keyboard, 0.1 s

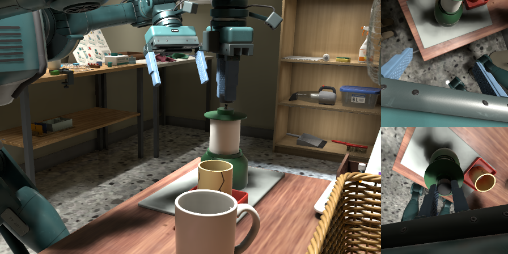R 70 128 784, 0 100 0, 33 0 -94, 25. L -19 124 940, 24 87 -43, -88 0 -48, 109. Camera 318, 0 24 97, 100 -2 0

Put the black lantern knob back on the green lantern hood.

R> f2 x6
